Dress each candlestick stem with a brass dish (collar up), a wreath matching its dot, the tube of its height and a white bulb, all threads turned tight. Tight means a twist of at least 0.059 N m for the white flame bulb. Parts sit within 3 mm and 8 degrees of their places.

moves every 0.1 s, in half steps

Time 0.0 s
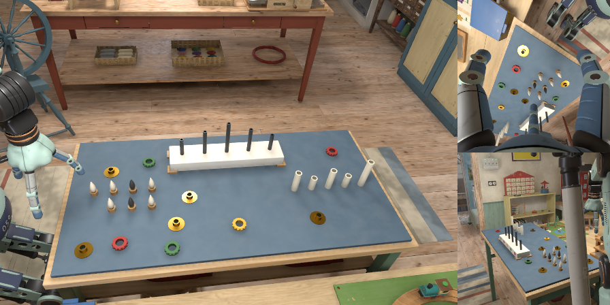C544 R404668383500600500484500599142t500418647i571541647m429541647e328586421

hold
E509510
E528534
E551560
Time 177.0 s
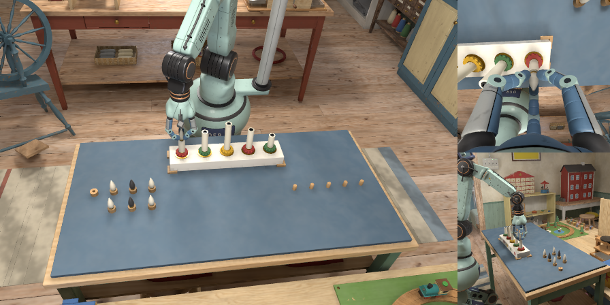C544 R474697468500600500409500542013t500485646i512507647m487508646e503588536

R500500500500536498500t500508497i489495495m509492495
R502498500500536500500t500507497i491496495m508493495
R502500500500536500500
R500500500500536500500i489496495m508492495
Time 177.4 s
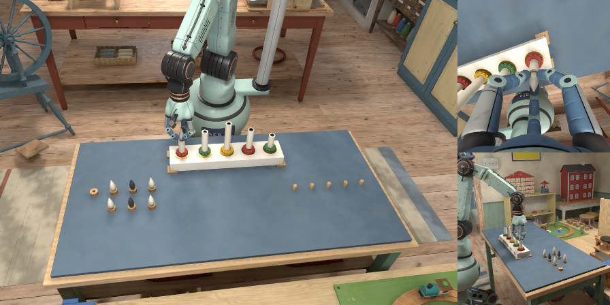C544 R474697468500600500424500566013t500486646i513506646m488509646e503588536

R500498500500536500500t500508497i488496494m509490494
R500498500500536500500t500509496i486496493
R500500500500536500500i485495493m510489493
R500500500500534500500i485496493
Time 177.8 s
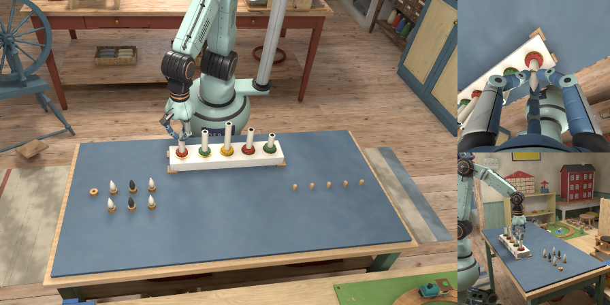C544 R474697468500600500445500583013t500486646i513506646m488509646e503588536

R502498500500526500500
R502498500500518500500
R500500500500512500500i485497493m509488494
R500500500500512500500
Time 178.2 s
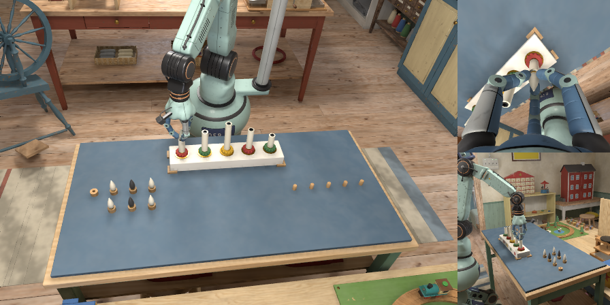C544 R474697468500600500456500590013t500486646i513506647m489509646e503588536

R500500500500496500500i484497493m508487494
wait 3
Ri484498492m507486493
Rt500505498i492499497m504494497
Rt500501500i500499500m501500500
Rt500498500i502501500m498501500
Rt500496500i503502500m496502500
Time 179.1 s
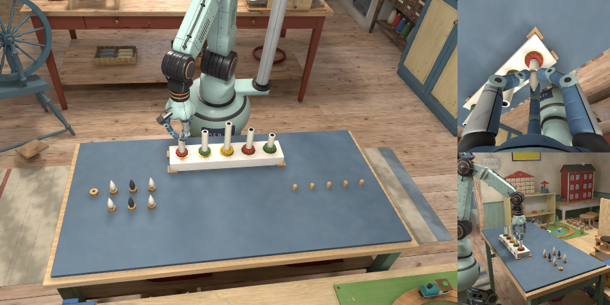C544 R474697468500600500454500589015t500485647i515506647m488510647e503588536

Rt500493500i505504500m493502500
Rt500494500i505505500
Rt500497500i503503500m496500500
Ri501502500
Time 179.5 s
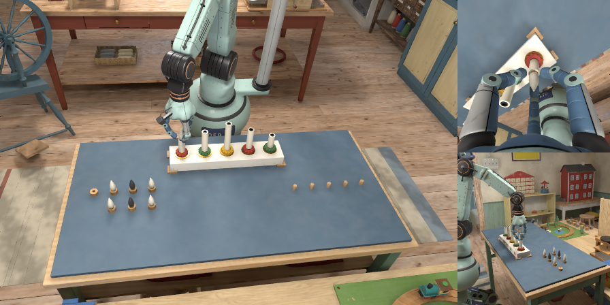C544 R474697468500600500454500589028t500478647i520510647m482512647e503588536

R500486500
R500462500
R498444498500486500500t500497500i502502500m497502500
R492440494500462500500
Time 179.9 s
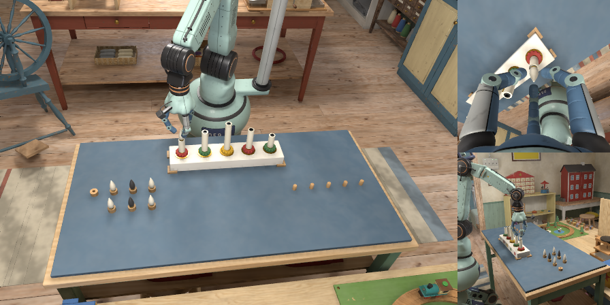C544 R474689468500600500450500587029t500478647i520511647m481511647e504587539

R477452483500434500500
R463474471500410500500
R453494464500396500500
R450506460500390502500
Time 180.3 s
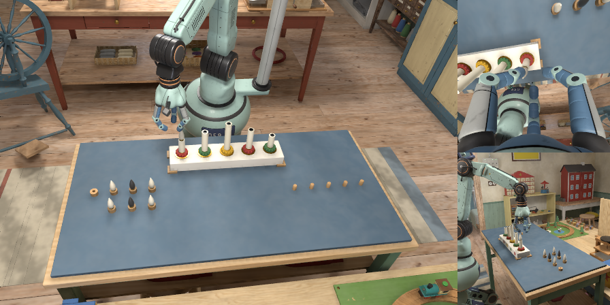C544 R466683463501600500409501540034t500475647i521513647m478513647e502588535

R448510462500390502500
R450512462500390502500
R450516462498390500500
R451518464498390500500
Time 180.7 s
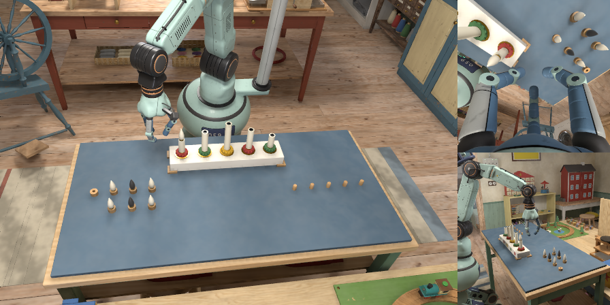C544 R455685454501600500409501459034t500475647i521513647m478513647e496592524

R451518464500390502500
R453518464500390502500
R453520464498390502500
R455522466498392500500
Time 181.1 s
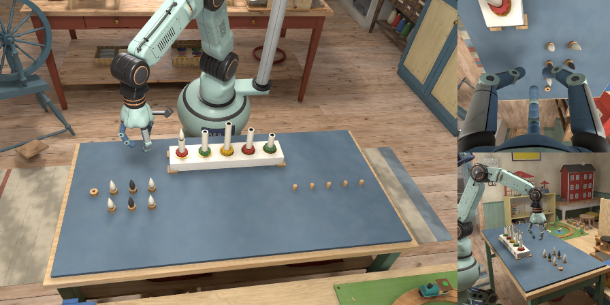C544 R444690446500600500469500405034t500475647i521513647m478513647e488597515

R453524464500390500500
R453526464500390502500
R455526466498390502500
R457528466498390502500
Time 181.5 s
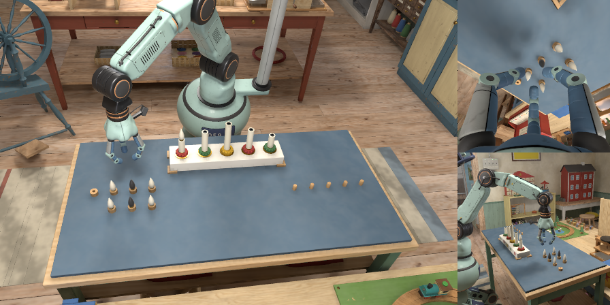C544 R434695438500600501551500414034t500475647i521513647m478513647e480604506

R457532468498390502500
R459536470500392500500
R465538473500398500500
R475540481498408502500
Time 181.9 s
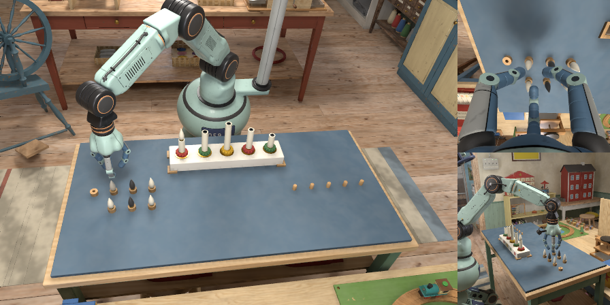C544 R425703432501600501597499477034t500475647i521513647m478513647e473613498

R488530490498434502500
R496514496498470500500
hold
hold
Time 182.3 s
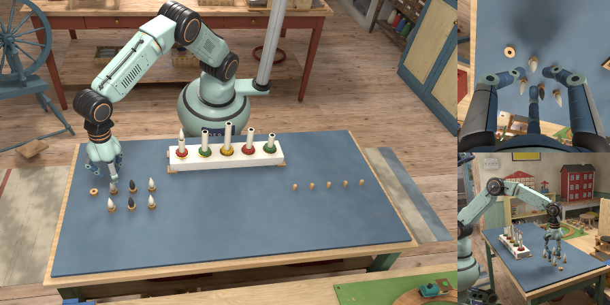C544 R423707430500600500600500507034t500475647i521513647m478513647e471615496

hold
R500520500
R500540500500500502500
R500550498
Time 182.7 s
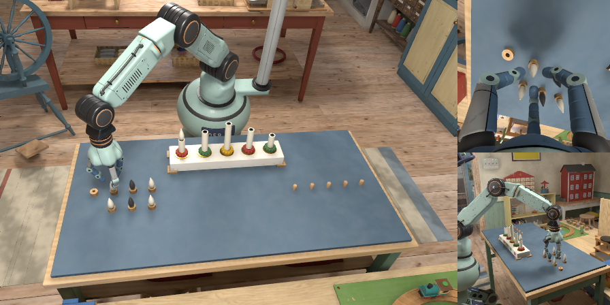C544 R423711430500600500600500507034t500475647i521513647m478513647e471616496

R500548498t500507500i494496500m505497500
R500538500t500513500i489493500m510494500
R500522502m510494500
R500510500t500504498i495497498m504497498
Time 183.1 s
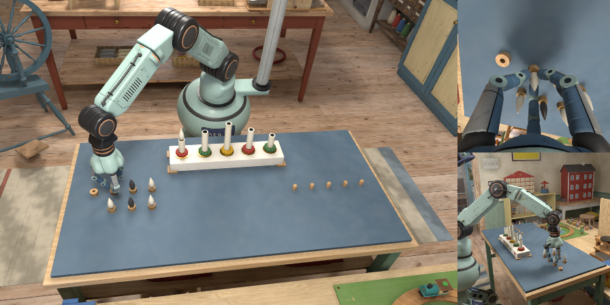C544 R423720430500600500600500507016t500485647i514508647m485509647e470619493

R500504500t500506497i492495495m508495496
Rt500510494i487493492m512493493
hold
Ri488494494
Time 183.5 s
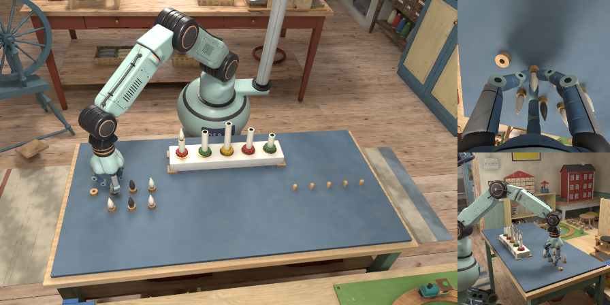C544 R423720430500600500600500507013t500486646i512507646m487508646e470619493

Rt500509496
R500498500
R500486500
R502470500
R510450506500504500500
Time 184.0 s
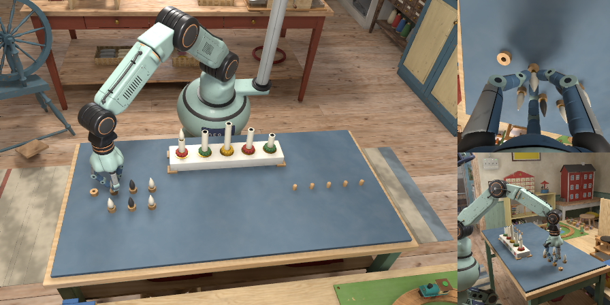C544 R424717430500600500600501507013t500486646i512507646m487508646e470617494

R523434513500510500500
R547426526500514500500
R570428539500514498500t500506497i492496496m508496496
R584436547500514498500t500507497i492495496m508495496
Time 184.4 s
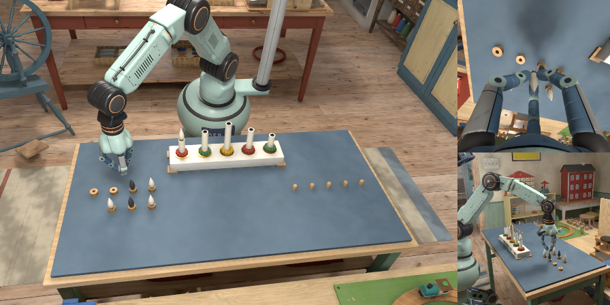C544 R433701436500600499600500498013t500486646i512507646m487508646e479606503

R590444550500516500500t500508497i491494495m509494495
R592452552502516500500t500509496i489494494m511494494
R594456554502514498500i489493494m511493494
R596460554500514498500
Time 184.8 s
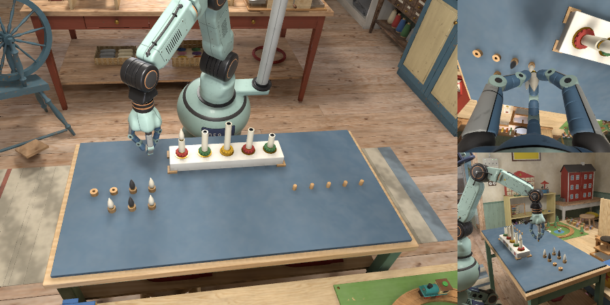C544 R453690447499600499599501487013t500486646i512507646m487508646e493594518

R596464554500516498500
R598468556502516498500
R598472556502516498500
R598478556500516498500
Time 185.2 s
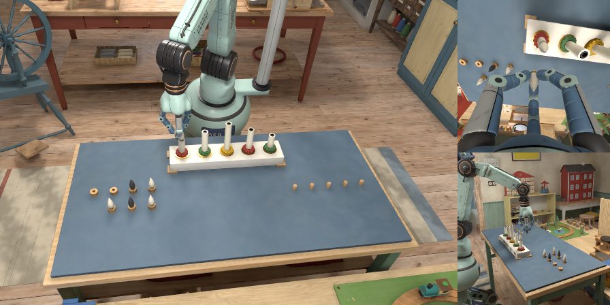C544 R472684457499600498597501476013t500486646i512507646m487508646e503588536

R594484556500514496500
R578498549502512496500
R558512538502510498500
R533516521
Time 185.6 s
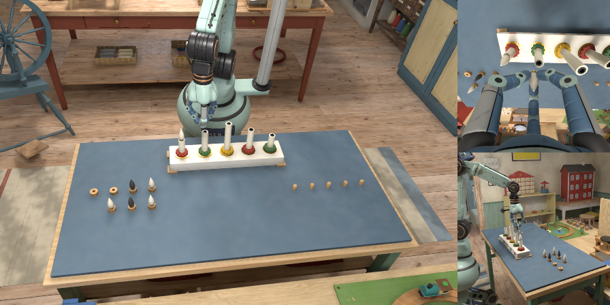C544 R490682469500600498594500466013t500486646i512507646m487508646e506586550

R512514510500502498500
hold
hold
hold
